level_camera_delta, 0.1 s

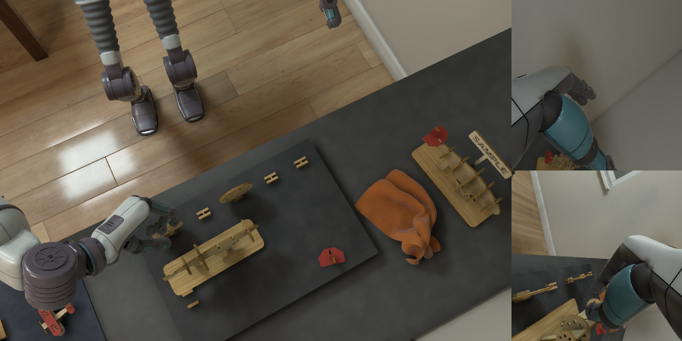R -176 988 171, 56 83 -6, 38 -19 91, 10, tips 21 37 153, 23 79 155, 9 55 93. L 165 627 465, 61 23 -76, -78 0 -63, 119, tips 21 13 152, 30 -130 154, 6 -130 154. Camera 1984, 0 96 29, 100 0 0

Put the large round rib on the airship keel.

R490503504500480500499t500499500i500500500m500499500 L500500500
